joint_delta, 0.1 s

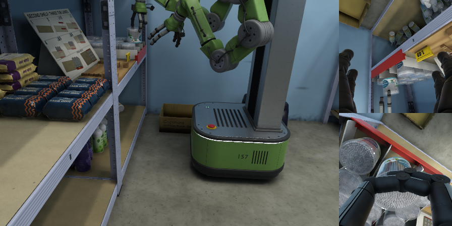R joints 23 23 78 18 116 154 -32, 566 -399 632, 7 -1 -100, -55 83 -5, 0, tips 18 27 96, 18 -3 118, -18 48 147, -18 -48 147. L joints -41 -24 58 111 133 133 27, 392 -85 610, 46 -43 -78, 79 59 14, 126, tips 18 74 147, 18 -74 147, -18 -74 147, -18 74 147. Torso joints 267. Base. Camera 297 1319 817, 4 -92 -39, -100 -5 3

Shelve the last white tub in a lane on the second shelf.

R485588434438501486453500t500502505i500492492m500484499r500516499 L500499500500500501500500i500500500m500501500r500501500 B500500500
